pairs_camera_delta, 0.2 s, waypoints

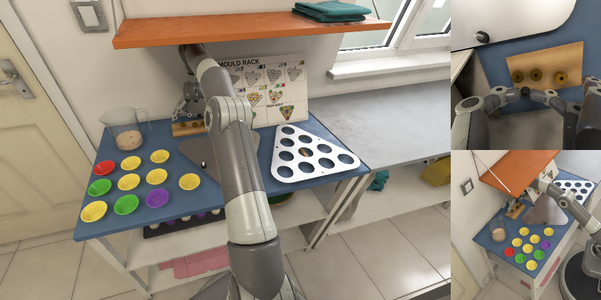R -119 -153 931, 0 74 67, -100 2 -2, 15, tips 0 -22 158, 30 111 167, 0 17 160, -30 112 167. Base. Head -31 42. Camera 1319, 0 -74 -67

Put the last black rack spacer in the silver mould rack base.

position x=+6 y=+17 z=-26 rotation rx=-0.1 ry=+0.0 rz=+0.0 grip=-15 thumb thumb_x=+0 thumb_y=+2 thumb_z=-1 index index_x=+0 index_y=-1 index_z=+0 middle middle_x=+0 middle_y=-2 middle_z=-1 ring ring_x=+0 ring_y=-1 ring_z=+1 | head pan=+0.1 tilt=+0.0
